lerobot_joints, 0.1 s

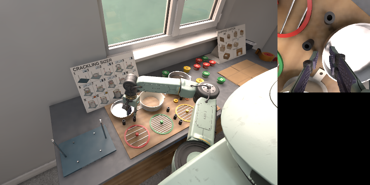R joints 59 96 -89 111 -84 89 -71, 689 -24 33, 0 0 -100, 83 55 0, 28. Torso joints 603. Base. Camera 180 211 736, 64 -35 -69, -48 -88 0
{"j1.pos": 58.8, "j2.pos": 96.2, "j3.pos": -88.5, "j4.pos": 111.2, "j5.pos": -83.7, "j6.pos": 89.1, "j7.pos": -71.0, "grip.pos": 24, "t1.pos": 602.6, "forward.pos": 0.0, "left.pos": 0.0, "turn_left.pos": 0.0}

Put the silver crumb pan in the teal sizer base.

{"j1.pos": 58.9, "j2.pos": 96.2, "j3.pos": -88.5, "j4.pos": 111.1, "j5.pos": -83.7, "j6.pos": 89.1, "j7.pos": -71.2, "grip.pos": 0, "t1.pos": 602.6, "forward.pos": 0.0, "left.pos": 0.0, "turn_left.pos": 0.0}
